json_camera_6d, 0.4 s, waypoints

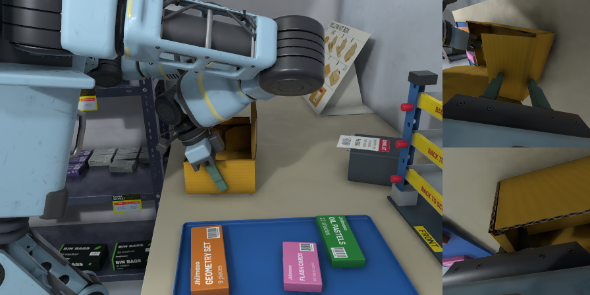R 2 80 892, 45 82 34, 5 -40 91, 9. L 9 -78 1065, 19 94 -29, 20 26 95, 52. Base. Camera 454, -5 -92 -40
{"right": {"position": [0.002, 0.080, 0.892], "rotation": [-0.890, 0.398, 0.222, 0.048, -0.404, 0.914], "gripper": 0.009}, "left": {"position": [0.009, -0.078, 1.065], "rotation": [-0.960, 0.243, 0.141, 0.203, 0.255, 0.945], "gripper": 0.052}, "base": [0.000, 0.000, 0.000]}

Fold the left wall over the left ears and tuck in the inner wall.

{"right": {"position": [0.003, 0.087, 0.895], "rotation": [-0.891, 0.398, 0.218, 0.045, -0.402, 0.914], "gripper": 0.006}, "left": {"position": [0.007, -0.068, 1.068], "rotation": [-0.961, 0.237, 0.144, 0.148, 0.002, 0.989], "gripper": 0.051}, "base": [0.000, 0.000, -0.001]}
